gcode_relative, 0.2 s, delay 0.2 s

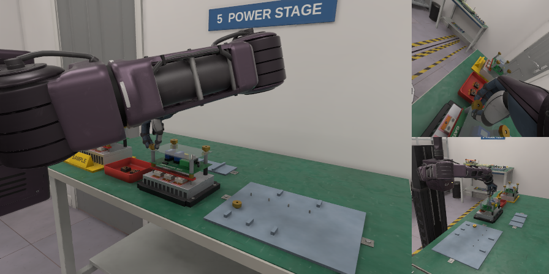R 442 47 123, -1 -1 -100, 6 100 -1, 13, tips 11 26 104, 20 52 105, 4 52 105, -8 34 52, -18 34 46. Base. Camera -59 -476 324, 80 55 -24, 57 -82 2

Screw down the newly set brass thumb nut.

G91 G1 X-1.5 Y-0.2 Z-0.1 A-0.1 B0.2 C-16.4 S0.0
M100 (ring) 0.1 0.0 -2.1
M100 (little) -0.5 -0.3 -2.1
